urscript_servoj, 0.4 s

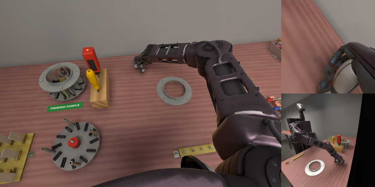R joints 81 28 -112 64 67 -30 41, 644 -134 -2, 0 0 -100, 97 26 0, 24, tips 13 14 90, 13 64 91, 5 37 62, -9 34 56, -18 33 50. Torso joints 662. Base. Head -14 56. Camera 120 -18 550, 54 -13 -83, -23 -97 0
servoj([1.4064, 0.4969, -1.9591, 1.1257, 1.1705, -0.5226, 0.7235])
rq_move(179)
set_thumb([0.013, 0.014, 0.090])
set_index([0.013, 0.064, 0.091])
set_middle([0.005, 0.037, 0.062])
set_ring([-0.009, 0.034, 0.056])
set_little([-0.018, 0.033, 0.050])
set_torso([0.662])
set_base([0.000, 0.000, 0.0000])
set_head([-0.2361, 0.9860])

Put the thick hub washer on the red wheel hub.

servoj([1.4027, 0.4958, -1.9591, 1.1208, 1.1721, -0.5199, 0.7202])
rq_move(201)
set_thumb([0.014, 0.019, 0.090])
set_index([0.015, 0.058, 0.091])
set_ring([-0.009, 0.033, 0.056])
set_little([-0.018, 0.033, 0.049])
